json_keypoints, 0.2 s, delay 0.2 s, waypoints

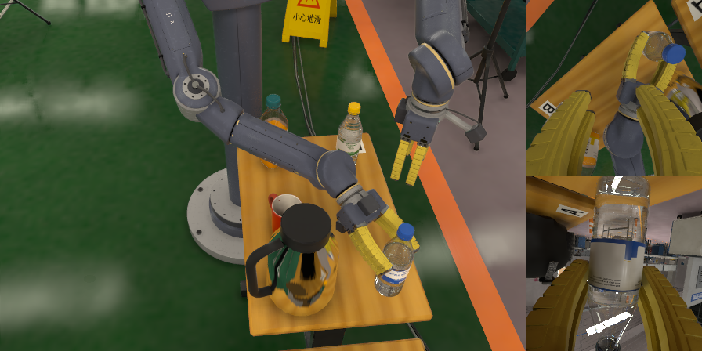R 888 38 877, 91 23 -35, -24 97 0, 58. L 786 87 1044, 0 0 -100, 66 -75 0, 54. Camera 1293 -417 1731, -63 24 -74, 37 93 -1
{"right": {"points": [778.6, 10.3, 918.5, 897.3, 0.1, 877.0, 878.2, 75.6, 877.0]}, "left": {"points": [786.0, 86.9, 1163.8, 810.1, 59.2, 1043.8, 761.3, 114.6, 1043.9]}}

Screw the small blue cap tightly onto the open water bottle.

{"right": {"points": [792.9, 2.3, 911.5, 910.4, -4.3, 869.6, 893.5, 63.4, 869.5]}, "left": {"points": [785.7, 86.6, 1163.8, 809.6, 59.4, 1043.7, 761.0, 114.2, 1043.9]}}
